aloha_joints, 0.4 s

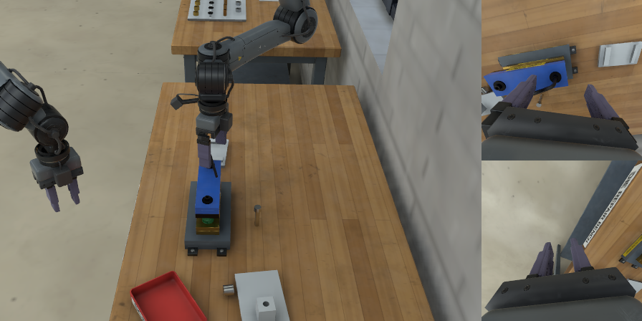R joints 29 49 -62 96 -68 -37 93, 360 -281 144, 0 0 -100, -45 89 0, 36. L joints -9 17 -55 110 48 -92 70, 236 71 161, 0 0 -100, -88 48 1, 94. Torso joints 729. Base. Camera 1294 -39 963, -78 13 -62, 15 99 2
[-0.166, 0.293, -0.961, 1.926, 0.846, -1.611, 1.213, 1.00, 0.514, 0.855, -1.087, 1.667, -1.187, -0.650, 1.615, 0.38, 0.729, 0.000, 0.000, 0.000]

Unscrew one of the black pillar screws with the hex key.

[-0.381, 0.359, -0.773, 2.058, 0.766, -1.529, 0.933, 1.00, 0.514, 0.855, -1.087, 1.668, -1.187, -0.650, 1.615, 0.38, 0.729, 0.000, 0.000, 0.000]
